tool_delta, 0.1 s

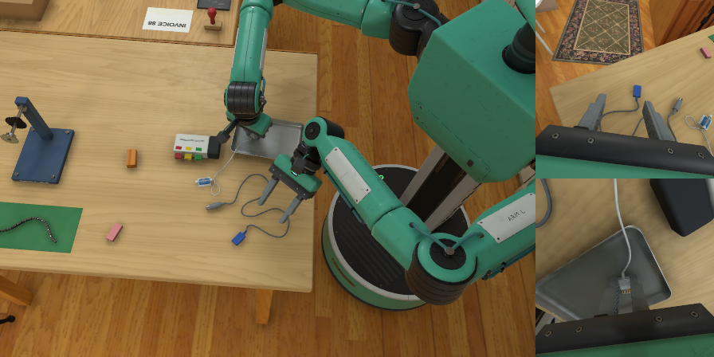R -7 1052 695, 11 98 18, -86 1 51, 17. L 43 964 428, -51 65 -57, -74 0 67, 56. Camera 1930, 3 88 47, 100 -3 0

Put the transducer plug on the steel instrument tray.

R499500500500500500529 L500500500500500500500
